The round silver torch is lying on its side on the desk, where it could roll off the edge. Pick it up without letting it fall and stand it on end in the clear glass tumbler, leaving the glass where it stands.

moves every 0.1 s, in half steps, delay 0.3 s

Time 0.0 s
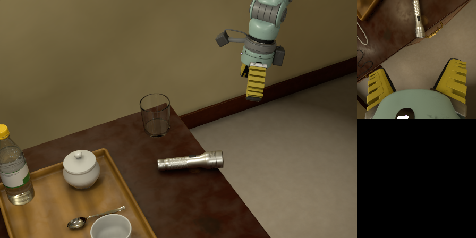C540 R528707521479596480497520598087e556659569

hold
R492504499
R482512499502500496490
R460526495507498493500
R439540491509498491478
R423550488511498489500
R415556487513498487486
R411558487513496485500
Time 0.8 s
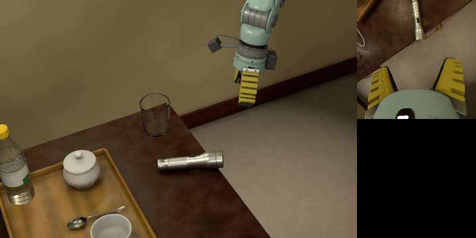C540 R521712520483597484497516599074e550662565

R409556486511496485500
R415552487511496487500
R427546488509498489500
R445532489507498493500
R462520495504498494500
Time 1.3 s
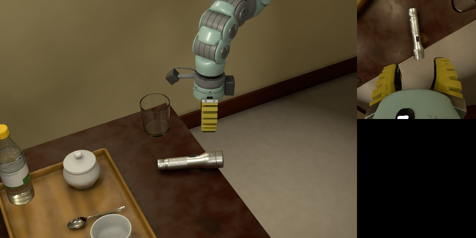C540 R498727518495600496496504600061e525669553

R482510497
hold
R498500498
hold
hold
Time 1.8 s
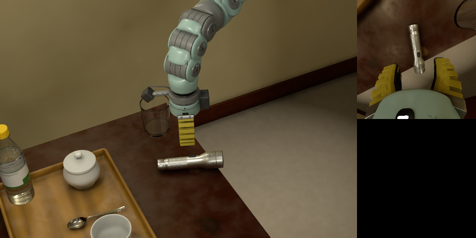C540 R489732517500600500495500600061e513669549

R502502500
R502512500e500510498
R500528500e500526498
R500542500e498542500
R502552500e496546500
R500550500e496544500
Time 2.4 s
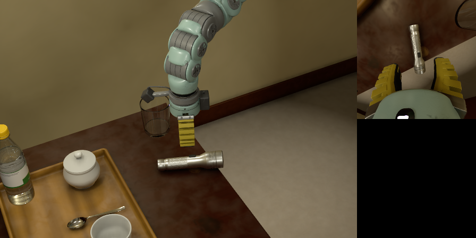C540 R489734517500600500495500600061e513671549

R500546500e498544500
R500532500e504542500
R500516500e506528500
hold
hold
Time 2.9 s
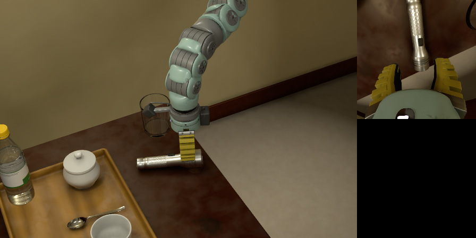C540 R489746517500600500495500600061e512682549

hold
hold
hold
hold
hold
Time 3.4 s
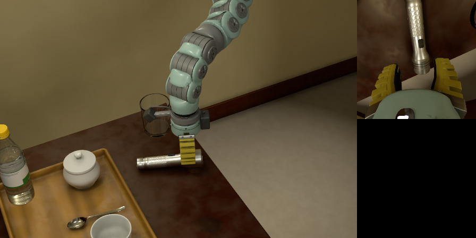C540 R489747517500600500495500600061e513684549

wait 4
R492500501
R482500503
R463500505500502500500
R453500506
R449500506
R455498504
R466498503
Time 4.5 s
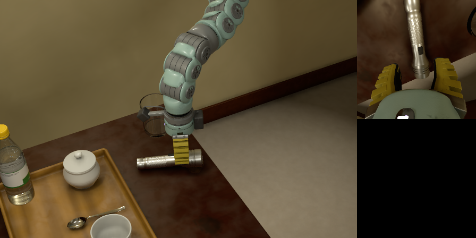C540 R483747518500600500496500600061e508683549

R480500504
hold
hold
hold
hold
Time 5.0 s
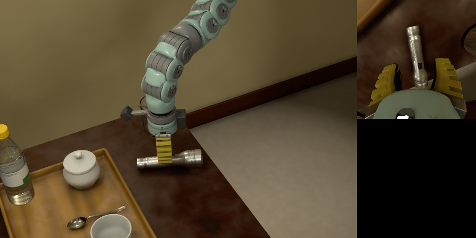C540 R475747519500600500496500600061e501682549

R500502500
R500510500e498508500
R500522500e498520500
R500528500
R500522500e498526502
Re498518504
R500504502e500514504
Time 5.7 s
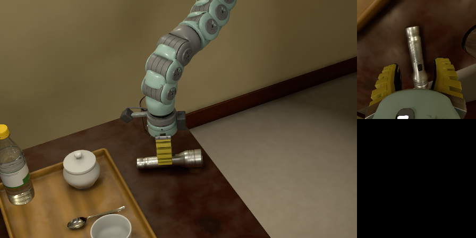C540 R476750519500600500496500600061e501685548

Re496502504
hold
hold
R498506500
R492512499500502500494
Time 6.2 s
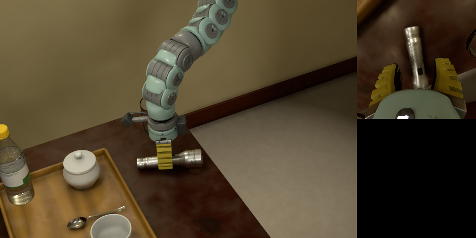C540 R475752519500600500496500600061e501686548

R486522499
R484528499500500500489
R484526497
R488520497
R490514501
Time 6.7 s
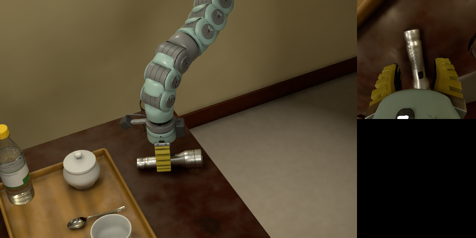C540 R474756519500600500497500600061e496686548

R494510501
R498504500
hold
hold
R500500500500502500460
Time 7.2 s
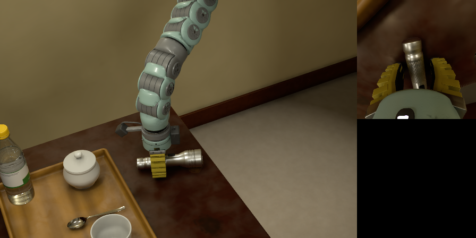C540 R471760519500600501497499600051e489684547

R498500500500502500460
R500500500500500500460
hold
hold
R500500500500500500460
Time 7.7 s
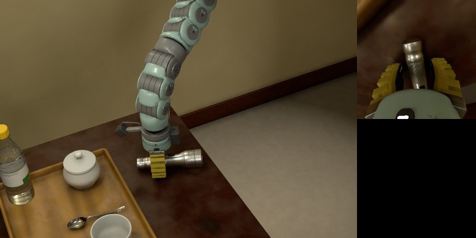C540 R471760519500600500498500600051e490684547

R498500500500500500462
hold
hold
hold
hold
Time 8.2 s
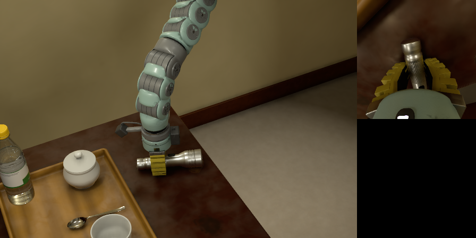C540 R471760519500600500497500600027e489684547

hold
R500490498
R500474498
R500448500e538494507
R498428502500500502500
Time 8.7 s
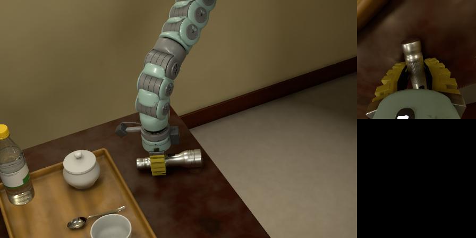C540 R471759519500600500497500600026e490684548

R498422506499500510500
R499428512503502518500e573474486
R500436520504502526500e577472488
R496440524503502532500
R498446530503500538500
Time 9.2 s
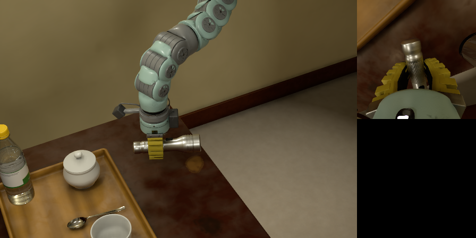C540 R471743519493600499497501600026e504682547

R499450536503500540500
R497452536503500540500e574510522
R495454538503500540500
R493454538501500542500
R495458538501500540500
